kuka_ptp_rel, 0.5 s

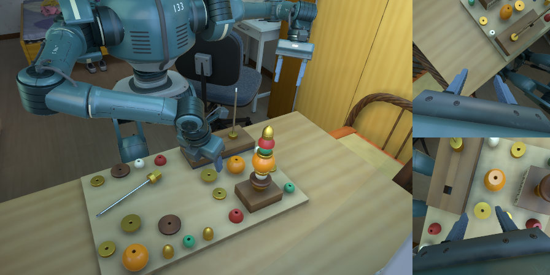R joints 87 22 -100 89 -76 67 -56, 441 1 863, -17 29 -94, 87 49 0, 62. L joints 118 110 -107 133 -80 80 -25, 306 357 969, 27 -32 -91, -76 -65 0, 60. Torso joints 361. Base. Camera 958 -255 1404, -71 34 -62, 44 90 0

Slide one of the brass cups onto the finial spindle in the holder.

R: PTP_REL {A1 -0.97, A2 -0.25, A3 -0.44, A4 -0.67, A5 -0.63, A6 -0.72, A7 -0.49}
L: PTP_REL {A1 -0.01, A2 -0.03, A3 -0.02, A4 -0.05, A5 0.00, A6 -0.02, A7 -0.02}
